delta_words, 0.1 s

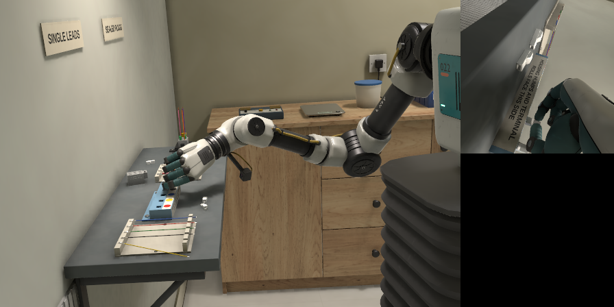R -183 377 1089, -91 40 6, -8 -4 -100, 0, tips 18 36 106, 19 55 108, 7 44 67, -10 41 59, -21 40 54. Base. Camera 1267, -2 28 96, 100 7 0

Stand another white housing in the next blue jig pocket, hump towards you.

R down 4 away 1t500503499i500497498m500500500r500500499l500500500 B500500500
